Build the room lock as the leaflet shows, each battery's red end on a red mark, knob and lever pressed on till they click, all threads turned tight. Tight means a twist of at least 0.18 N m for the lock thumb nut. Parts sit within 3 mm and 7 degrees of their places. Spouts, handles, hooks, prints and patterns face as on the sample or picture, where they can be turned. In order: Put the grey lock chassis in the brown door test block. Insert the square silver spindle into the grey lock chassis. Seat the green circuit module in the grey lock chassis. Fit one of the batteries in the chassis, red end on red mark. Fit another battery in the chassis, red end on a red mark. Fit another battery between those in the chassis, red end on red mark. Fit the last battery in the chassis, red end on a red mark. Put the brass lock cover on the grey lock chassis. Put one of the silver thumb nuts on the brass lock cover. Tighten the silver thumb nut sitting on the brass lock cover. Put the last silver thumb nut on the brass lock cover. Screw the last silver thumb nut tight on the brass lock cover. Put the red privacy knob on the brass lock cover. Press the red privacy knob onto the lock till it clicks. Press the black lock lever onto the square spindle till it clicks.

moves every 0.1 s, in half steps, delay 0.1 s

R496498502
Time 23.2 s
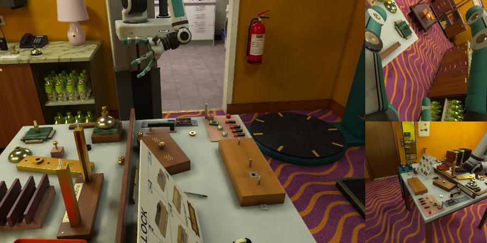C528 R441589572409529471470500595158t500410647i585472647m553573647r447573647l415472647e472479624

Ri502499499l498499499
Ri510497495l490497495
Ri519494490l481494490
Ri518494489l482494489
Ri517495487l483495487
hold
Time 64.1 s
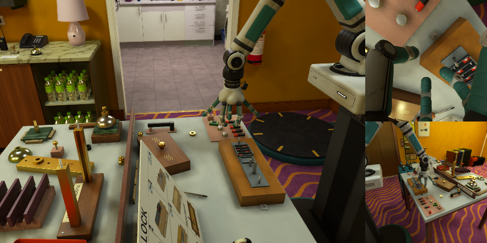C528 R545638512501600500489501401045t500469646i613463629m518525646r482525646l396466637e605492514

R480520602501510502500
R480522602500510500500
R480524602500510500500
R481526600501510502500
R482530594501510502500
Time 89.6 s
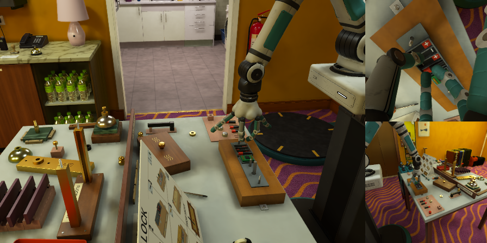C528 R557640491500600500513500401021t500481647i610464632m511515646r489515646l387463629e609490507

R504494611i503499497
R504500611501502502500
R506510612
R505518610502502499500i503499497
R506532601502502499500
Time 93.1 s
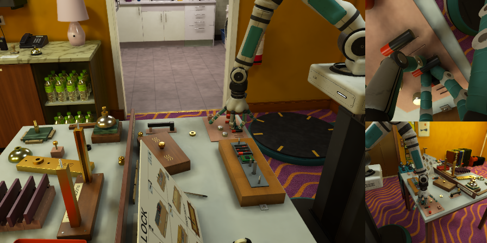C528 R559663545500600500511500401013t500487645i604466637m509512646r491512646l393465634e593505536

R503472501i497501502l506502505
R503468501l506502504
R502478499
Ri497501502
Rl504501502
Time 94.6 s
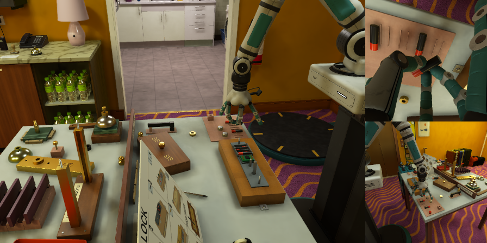C528 R558649531500600501440501420013t500487645i596469643m509512646r491512646l409471645e602495526

R498480454498576501500i498500501
R498480454500578500500
R498480454500578500500
R498482454498576501500
R498484454498576501500
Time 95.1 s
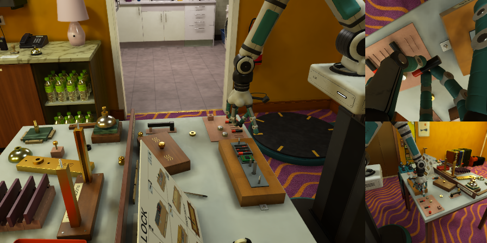C528 R557644518500600501402500479013t500487645i595469643m509512646r491512646l411471645e605492519

R498486454500576500500
R497488455500576500500
R497488455498578501500
R498490454498578501500
R498492454498576501500
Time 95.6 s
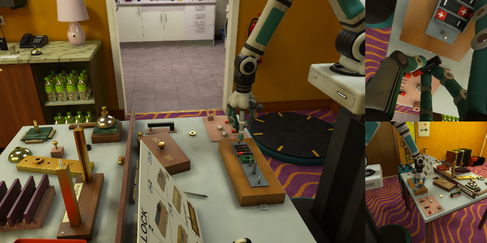C528 R556641504500600501417500555013t500487645i594469643m509512646r491512646l411471645e608491511

R498494454500576500500
R498498454500576500500
R499506456498576501500
R498514459498574501500
R498524468498556501500
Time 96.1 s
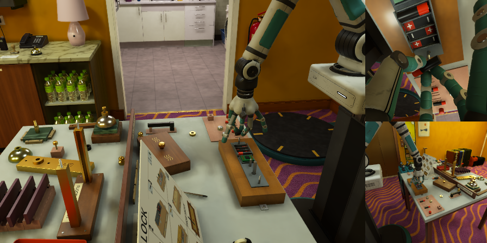C528 R555642491500600501472499596013t500487645i594469643m509512646r491512646l411471645e606492505

R500530480498534501500
R501520493500516500500
R503506501500506500500
hold
R502498504
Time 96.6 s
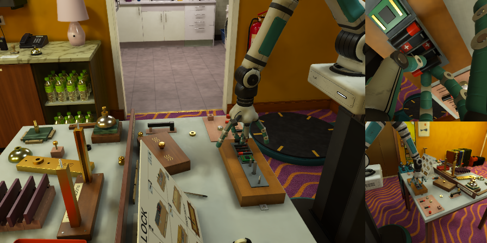C528 R555646488500600501489500599013t500487645i594469643m509512646r491512646l411471645e603495502

hold
hold
R501498502
R499498503
hold
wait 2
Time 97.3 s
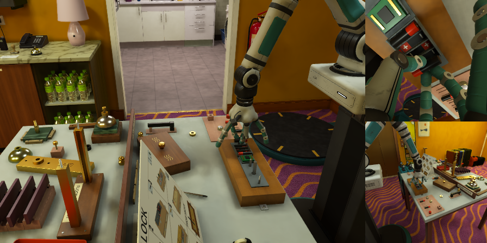C528 R554646489500600500488500599013t500487645i594469643m509512646r491512646l411471645e603495503

R503504501500498500500
R503510501
R503512501500498500500
R503512501
R502512504
R502512504t500505498m498495498r502495498
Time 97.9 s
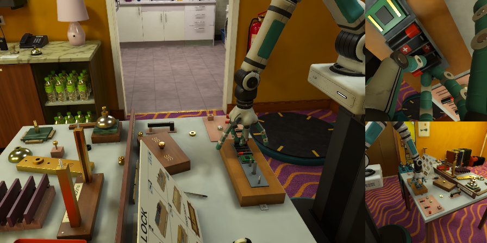C528 R554649488500600501487499599013t500487645i594469643m509512646r491512646l411471645e601497502

Rt500502499m499498499r501498499
Rt500500499m500501500r500501500
Rt500500499
Rt500499500m501501500r499501500
Rt500499500m501501500r499501500
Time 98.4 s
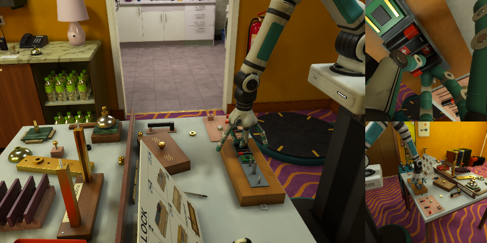C528 R554651488500600501487499599015t500486646i594469643m509513646r491513646l411471645e600498502

Rt500497500i502499499m502502500r498502500l497499499
Rm501501500
Ri505499497r499501500l494498497
Ri508498494l488496493
Rt500499501i512496491m501500501l485495490
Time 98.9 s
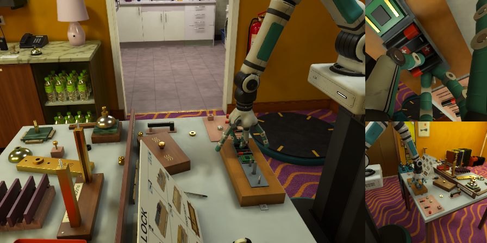C528 R554651488500600501487499599020t500482646i598468641m510515646r489515646l406469643e600498502

Ri511496491l486496490
Rt500499501i508497493r500500501l490497492
Rt500501500i506498495m499499500l493498494
R501490502t500502499i503499497m498498499r501499500l496499497
R501482502t500506497i498501501m496495497r503496497l501500501
